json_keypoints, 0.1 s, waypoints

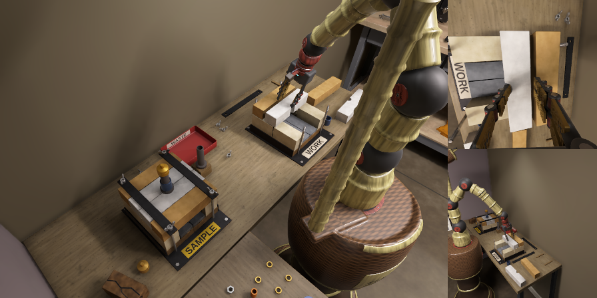R 506 -32 170, 20 9 -97, 90 38 22, 50. Base. Camera -327 612 981, 62 -26 -74, -39 -92 0
{"arm": {"points": [481.6, -43.0, 287.4, 474.4, -45.1, 162.6, 537.4, -18.6, 178.2]}, "base": [0.0, 0.0, 0.000]}

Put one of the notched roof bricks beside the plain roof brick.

{"arm": {"points": [490.6, -39.0, 286.9, 482.9, -41.1, 162.2, 545.6, -14.5, 177.3]}, "base": [0.1, 0.8, 0.000]}
